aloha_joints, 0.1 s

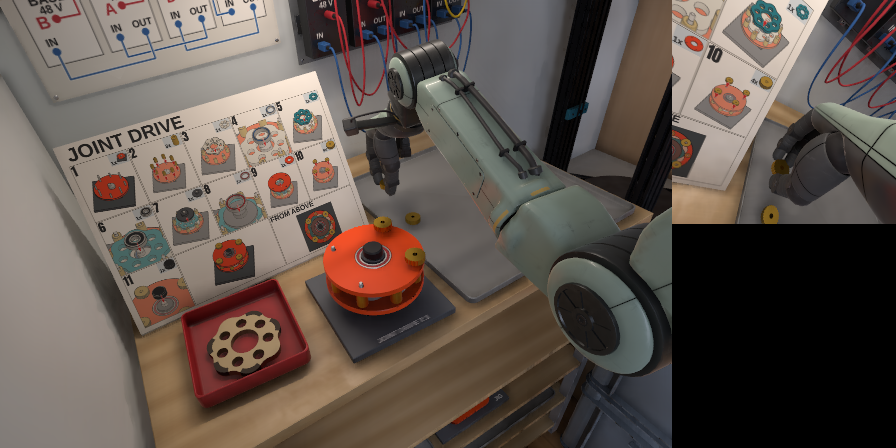R joints 8 20 91 -6 -74 10, 707 -88 81, 0 0 -100, 95 -30 1, 19, tips 19 35 149, 31 73 150, 8 75 150, -14 52 68. Torso joints 681. Base. Camera 155 265 504, 72 -31 -62, -48 -87 -11
[0.134, 0.347, 1.582, -0.111, -1.287, 0.168, 0.17, 0.019, 0.035, 0.149, 0.031, 0.073, 0.150, 0.008, 0.075, 0.150, -0.014, 0.052, 0.068, 0.681, 0.000, 0.000, 0.000]

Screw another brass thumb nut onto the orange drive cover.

[0.075, 0.307, 1.726, -0.144, -1.399, 0.210, 0.04, 0.020, 0.048, 0.145, 0.030, 0.067, 0.148, 0.008, 0.068, 0.148, -0.014, 0.052, 0.067, 0.681, 0.000, 0.000, 0.000]
